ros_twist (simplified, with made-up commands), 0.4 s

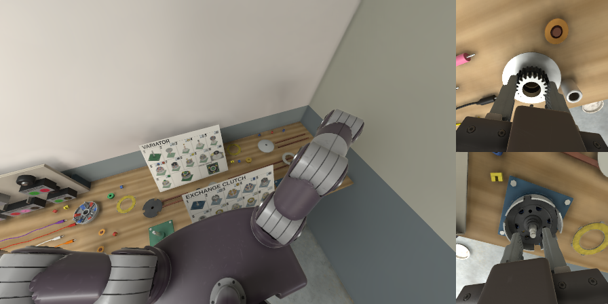R 236 -490 952, 0 0 -100, 49 -87 0, 33. L 209 579 880, 0 0 -100, -50 -87 0, 45. Base. Camera 9 -24 1755, 54 -20 -82, -34 -94 0

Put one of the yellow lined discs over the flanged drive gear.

right_twist: {linear: {x: 0.049, y: 0.031, z: 0.042}, angular: {x: 0.02, y: -0.01, z: 0.13}}
right_gripper: {position: 0.033}
left_twist: {linear: {x: -0.002, y: -0.001, z: 0.037}, angular: {x: 0.00, y: 0.00, z: 0.00}}
left_gripper: {position: 0.033}
cmd_vel: {linear: {x: 0.000, y: 0.000}, angular: {z: 0.000}}
